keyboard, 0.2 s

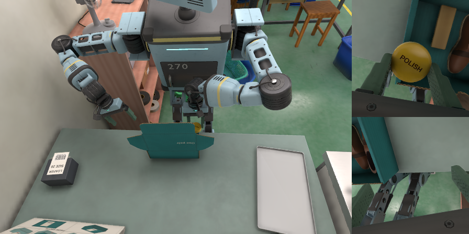R -325 773 592, 34 94 -8, -94 35 4, 110. L 21 816 571, -2 97 -23, -100 0 5, 51. Base. Camera 1280, -7 79 61, 100 9 0

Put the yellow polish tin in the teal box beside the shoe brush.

L> a36 f15 w9 x10
